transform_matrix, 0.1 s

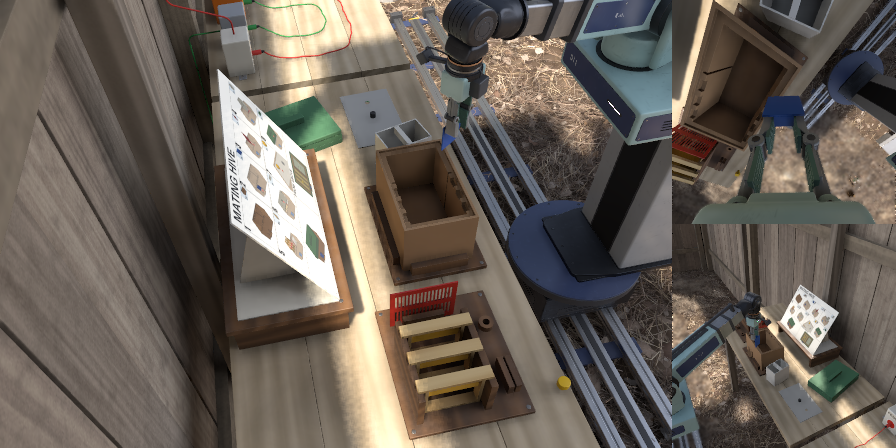R 559 211 234, 0 0 -100, -81 -59 0, 23. Camera 919 1073 987, -7 -66 -75, -98 18 -7
matrix: 0.586 -0.810 -0.001 0.559 -0.810 -0.586 -0.003 0.211 0.002 0.003 -1.000 0.234; gripper: 0.023

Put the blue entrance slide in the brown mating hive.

matrix: 0.812 -0.583 -0.007 0.538 -0.583 -0.812 0.003 0.249 -0.007 0.002 -1.000 0.229; gripper: 0.013
